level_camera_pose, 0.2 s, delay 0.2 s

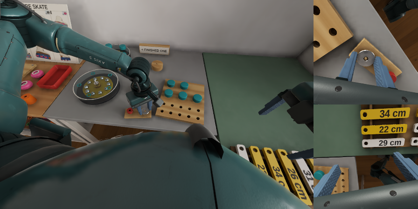R 309 281 118, -1 100 1, 7 1 -100, 106. L -53 433 282, 0 100 -1, -86 0 -51, 35. Base. Head 17 54. Camera 465, 0 81 58, 100 0 0
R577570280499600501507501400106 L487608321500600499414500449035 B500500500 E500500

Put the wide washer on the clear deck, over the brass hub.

L485597322500600500414500449026
